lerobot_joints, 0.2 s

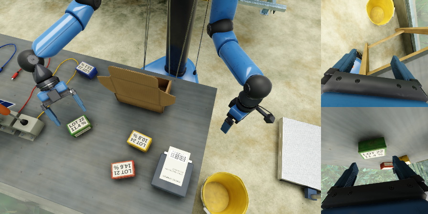R joints 1 36 55 39 -73 -69, 710 -96 886, 31 59 -74, -88 47 0, 94. L joints 38 8 97 2 -98 -152, 426 474 830, 12 4 -99, 90 -42 9, 94. Torso joints 694. Base. Camera 810 343 1537, -39 -21 -90, -46 89 0
{"right_j1.pos": 1.3, "right_j2.pos": 35.7, "right_j3.pos": 55.0, "right_j4.pos": 38.8, "right_j5.pos": -73.1, "right_j6.pos": -69.1, "right_grip.pos": 100, "left_j1.pos": 37.8, "left_j2.pos": 8.3, "left_j3.pos": 96.9, "left_j4.pos": 2.1, "left_j5.pos": -98.3, "left_j6.pos": -152.2, "left_grip.pos": 100, "t1.pos": 693.8, "forward.pos": 0.0, "left.pos": 0.0, "turn_left.pos": 0.0}

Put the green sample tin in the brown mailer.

{"right_j1.pos": 0.1, "right_j2.pos": 38.4, "right_j3.pos": 45.8, "right_j4.pos": 39.9, "right_j5.pos": -67.3, "right_j6.pos": -72.5, "right_grip.pos": 100, "left_j1.pos": 37.8, "left_j2.pos": 8.4, "left_j3.pos": 96.7, "left_j4.pos": 2.1, "left_j5.pos": -98.2, "left_j6.pos": -152.2, "left_grip.pos": 100, "t1.pos": 693.8, "forward.pos": -0.1, "left.pos": 0.0, "turn_left.pos": 0.0}
